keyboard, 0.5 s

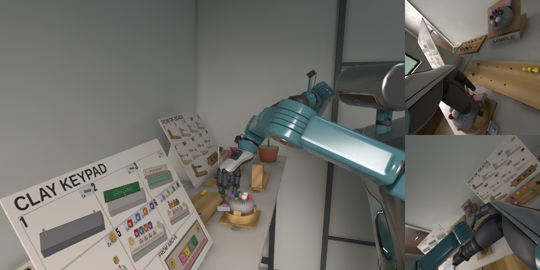R 255 96 1011, -55 12 -83, -75 39 54, 96, tips 15 -12 123, 21 106 124, 4 106 125. L 83 343 891, -2 100 1, 77 1 64, 18, tips 16 -24 125, 16 -70 126, 7 -44 69. Camera 408, 0 18 98, 100 0 0

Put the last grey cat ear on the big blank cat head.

L> a1 r28 s18 k2 e12 x1 middle 0 1 3
